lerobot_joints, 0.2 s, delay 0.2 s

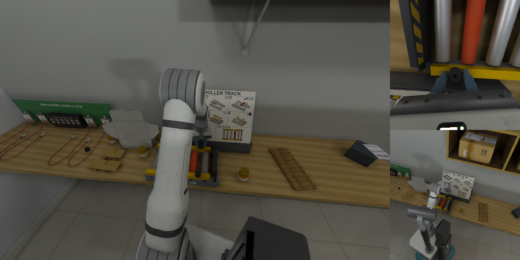R joints 82 31 105 0 44 -15, 128 -520 89, 0 -1 -100, 92 39 0, 37. Torso joints 515. Base. Head -70 39. Camera -48 69 698, 26 -73 -63, -94 -34 0
{"j1.pos": 82.4, "j2.pos": 30.7, "j3.pos": 104.7, "j4.pos": -0.3, "j5.pos": 44.2, "j6.pos": -15.1, "grip.pos": 34, "t1.pos": 514.7, "forward.pos": 0.0, "left.pos": 0.0, "turn_left.pos": 0.0, "pan.pos": -70.3, "tilt.pos": 38.8}

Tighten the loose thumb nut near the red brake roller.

{"j1.pos": 82.4, "j2.pos": 30.7, "j3.pos": 104.7, "j4.pos": -0.3, "j5.pos": 44.2, "j6.pos": -15.1, "grip.pos": 22, "t1.pos": 514.7, "forward.pos": 0.0, "left.pos": 0.0, "turn_left.pos": 0.0, "pan.pos": -70.1, "tilt.pos": 38.8}
